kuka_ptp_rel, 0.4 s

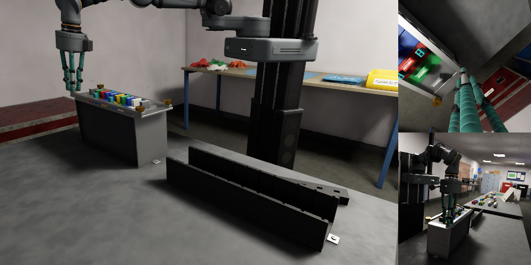R joints 17 -13 76 32 -25 77 -145, 764 -96 211, 12 -5 -99, 86 51 7, 25. Torso joints 887. Base. Camera 668 967 408, -34 -87 -36, -93 36 2

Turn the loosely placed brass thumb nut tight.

PTP_REL {A1 -2.29, A2 2.85, A3 0.32, A4 -0.58, A5 -0.26, A6 0.45, A7 46.92}
GRIP(21.0)
